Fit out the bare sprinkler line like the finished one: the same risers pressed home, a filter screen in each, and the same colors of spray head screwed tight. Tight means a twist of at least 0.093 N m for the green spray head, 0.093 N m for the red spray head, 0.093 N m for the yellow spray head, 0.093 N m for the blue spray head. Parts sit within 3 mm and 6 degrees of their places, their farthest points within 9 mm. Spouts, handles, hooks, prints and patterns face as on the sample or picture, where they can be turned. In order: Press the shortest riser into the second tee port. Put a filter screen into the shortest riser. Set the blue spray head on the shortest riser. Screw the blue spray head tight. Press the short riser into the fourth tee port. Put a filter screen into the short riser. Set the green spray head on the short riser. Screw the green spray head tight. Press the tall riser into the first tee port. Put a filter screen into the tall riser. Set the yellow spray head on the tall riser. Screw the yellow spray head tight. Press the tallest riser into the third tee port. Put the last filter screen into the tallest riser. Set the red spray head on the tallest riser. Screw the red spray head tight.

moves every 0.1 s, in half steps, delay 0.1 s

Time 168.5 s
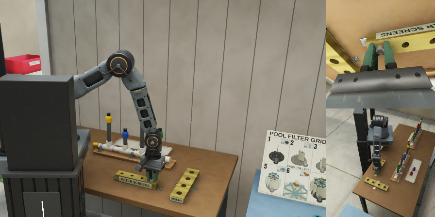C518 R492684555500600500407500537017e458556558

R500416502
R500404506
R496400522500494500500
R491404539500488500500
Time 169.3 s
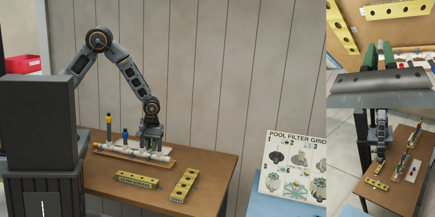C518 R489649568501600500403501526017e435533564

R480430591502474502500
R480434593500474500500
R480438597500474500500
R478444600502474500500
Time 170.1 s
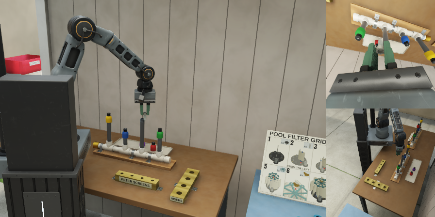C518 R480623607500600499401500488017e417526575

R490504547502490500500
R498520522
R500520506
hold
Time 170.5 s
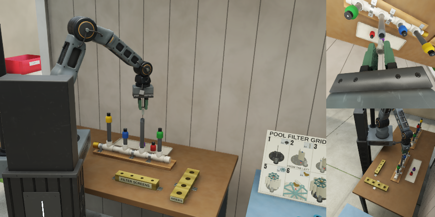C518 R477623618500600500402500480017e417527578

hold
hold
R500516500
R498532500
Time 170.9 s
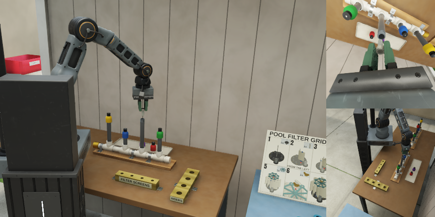C518 R477624618500600500402500480017e418527579

R498542500
R500538500
R500534498
R500530498500500500513
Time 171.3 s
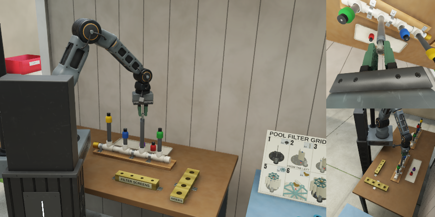C518 R477631618500600500402500480017e421529581

R500518500
hold
hold
R500500500
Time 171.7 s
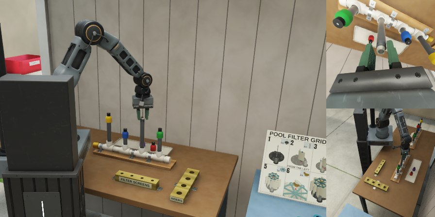C518 R477635618500600500402500480030e423530582

hold
hold
R502472502500492500500
R503450508500484500516
R513456531500474500500
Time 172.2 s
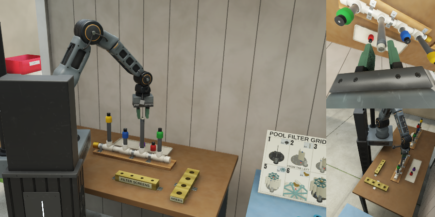C518 R477631619500600500403500477030e422529582

R525482556500466500500
R532516569498462502500
R531540565500462500500
R526558552500462500500
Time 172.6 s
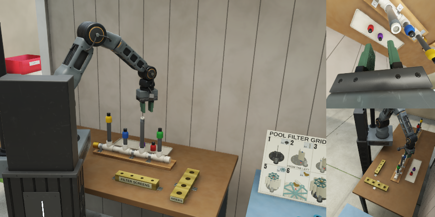C518 R482630630500600499411499454030e425532586

R521570542500462500500
R517578536500460500500
R515578533502460498500
R515578531502462498500
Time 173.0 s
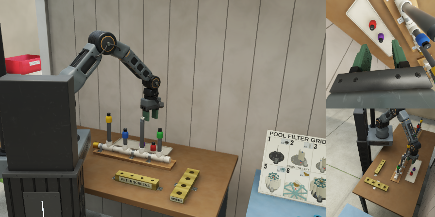C518 R486645639499600499428499431046e434541595

R515578531500462500500
R514580529500462500500
R510580525500464500500
R507576517502476498500
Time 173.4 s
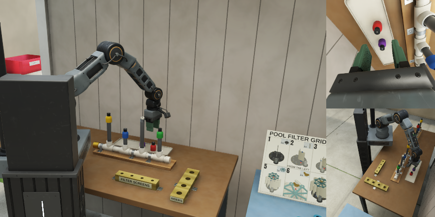C518 R489662645499600500450499414046e441553603

R505568510
R504550504
R502534502500500500500
R500518500
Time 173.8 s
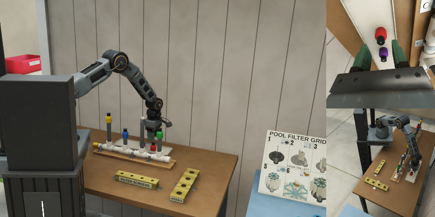C518 R490674647500600500456500410046e445563607

hold
hold
hold
R500516500
R500536500
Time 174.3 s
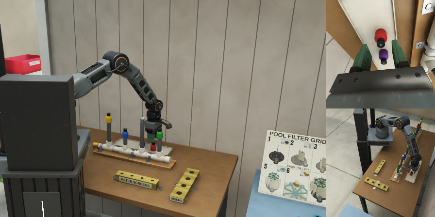C518 R490676647500600500456500410046e446565608

R500548500
R500548500
R498542498
R500532498
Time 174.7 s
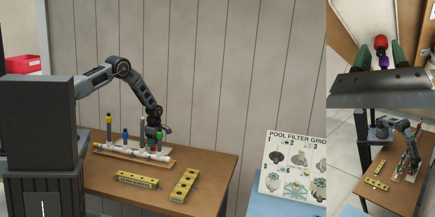C518 R490685647500600500456500410046e448571610

R500518500
hold
hold
R500498500500500500481
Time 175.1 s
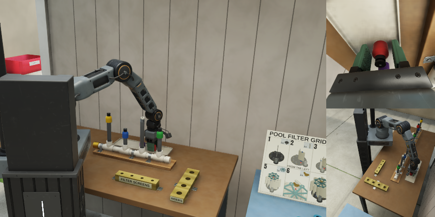C518 R490689647500600500456500410046e449575611

hold
R500500500
hold
hold
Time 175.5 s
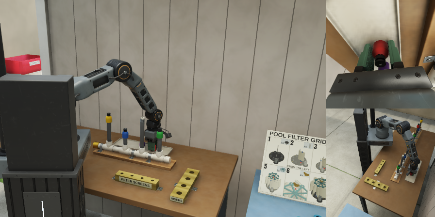C518 R490689647500600500456500410031e449575610

hold
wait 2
R500472500
R500444500
R500416500
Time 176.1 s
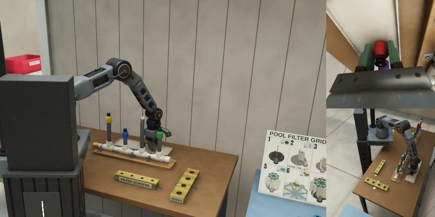C518 R490686647500600500456500410031e448573610

R500406498
R498400496
R495402490500498500500
R493410485500486500500
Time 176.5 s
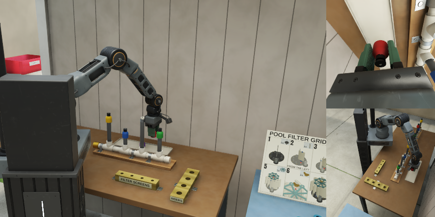C518 R490666646500600500456500410031e444560606

R492416479498470500500
R488420475498462500500
R486422471500462500500
R485424469500462502500
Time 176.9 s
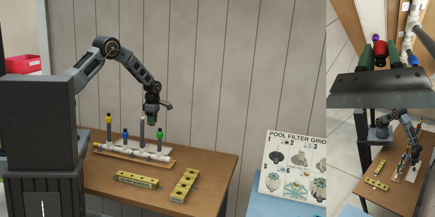C518 R488648641501600500476500403031e437547599

R485424469500460502500
R485426467500460500500
R481430460498462500500
R476442448498462500500
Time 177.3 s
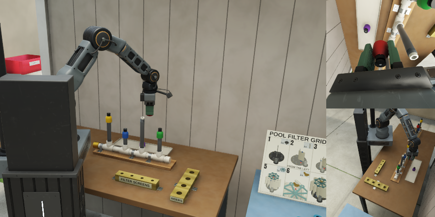C518 R484632634500600501505501400031e430537591

R471456439500462500500
R469474435500464500500
R471492441498470500500
R481512462498482502500
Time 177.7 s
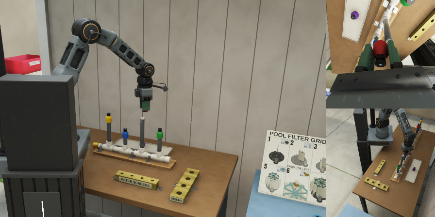C518 R478624622500600501531500405031e421529581

R493522483
R498518496
hold
hold
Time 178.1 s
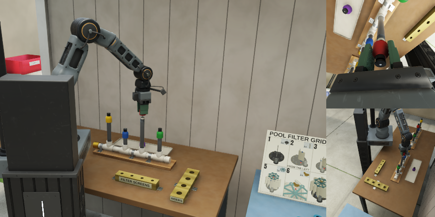C518 R477627618499600500536500407031e420528580

hold
R502514500
R502526500
R500530500
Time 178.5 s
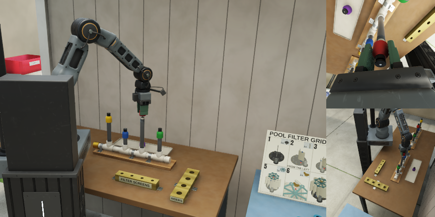C518 R477629618500600500536500407031e420528580

R500526500
R498522500
R500518500
R500512500
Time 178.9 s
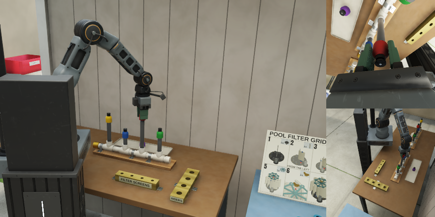C518 R477634618499600500536500407031e423530582

hold
hold
R502506502500546498500
R502506502500592498500
R502506502502614500500
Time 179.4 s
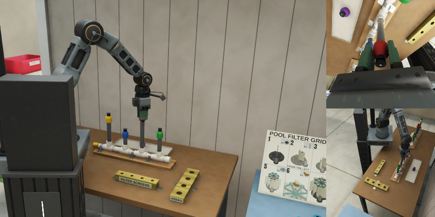C518 R477634618500600500525500403031e423530582

R502506502502616500500
R502506502500616500500
R502506502500616500500
R502506502502616500500
